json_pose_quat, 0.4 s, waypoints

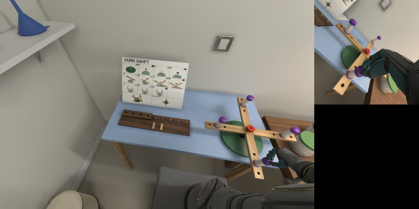R 242 -243 162, 12 0 -99, 99 0 12, 3, tips 13 30 105, 18 45 104, 4 46 104. Base. Camera 13 173 684, 64 11 -76, 17 -99 0
{"arm": {"position": [0.242, -0.243, 0.162], "rotation": [0.046, 0.704, 0.707, 0.043], "gripper": 0.003, "thumb": [0.013, 0.030, 0.105], "index": [0.018, 0.045, 0.104], "middle": [0.004, 0.046, 0.104]}, "base": [0.000, 0.000, 0.000]}

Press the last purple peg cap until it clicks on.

{"arm": {"position": [0.242, -0.242, 0.151], "rotation": [0.044, 0.703, 0.708, 0.040], "thumb": [0.013, 0.033, 0.104], "index": [0.018, 0.049, 0.106], "middle": [0.003, 0.048, 0.106]}}
